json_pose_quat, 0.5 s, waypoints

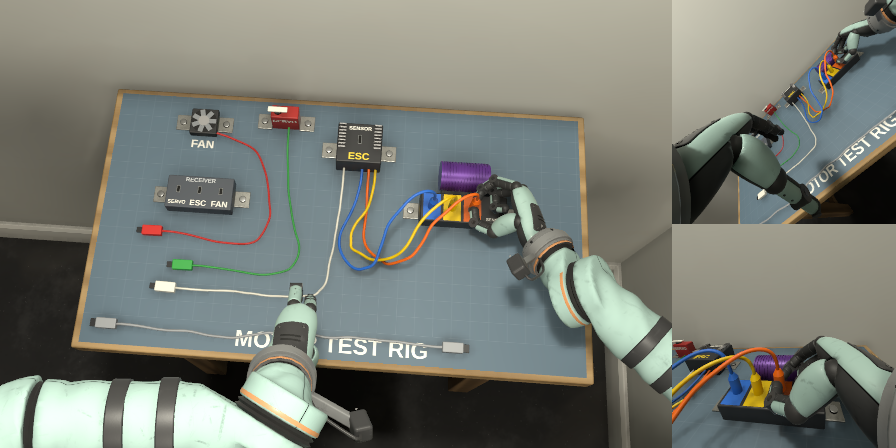R 687 -163 37, 27 75 -60, 96 -26 10, 2, tips 18 27 91, 16 46 92, 6 38 53. L 471 54 157, 0 0 -100, -100 0 0, 81, tips 13 10 103, 18 -89 104, 3 -90 105. Base. Camera 343 9 979, 31 1 -95, 3 -100 -1
{"right": {"position": [0.687, -0.163, 0.037], "rotation": [0.235, -0.697, -0.561, -0.380], "gripper": 0.002, "thumb": [0.018, 0.027, 0.091], "index": [0.016, 0.046, 0.092], "middle": [0.006, 0.038, 0.053]}, "left": {"position": [0.471, 0.054, 0.157], "rotation": [0.000, 0.707, -0.707, 0.000], "gripper": 0.081, "thumb": [0.013, 0.010, 0.103], "index": [0.018, -0.089, 0.104], "middle": [0.003, -0.090, 0.105]}, "base": [0.000, 0.000, 0.000]}

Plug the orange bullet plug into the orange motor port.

{"right": {"position": [0.687, -0.163, 0.031], "rotation": [0.214, -0.686, -0.571, -0.396], "gripper": 0.000, "thumb": [0.017, 0.047, 0.078], "index": [0.020, 0.028, 0.078], "middle": [0.006, 0.038, 0.054]}, "left": {"position": [0.472, 0.054, 0.158], "rotation": [0.000, 0.707, -0.707, -0.003]}, "base": [0.000, 0.000, -0.001]}
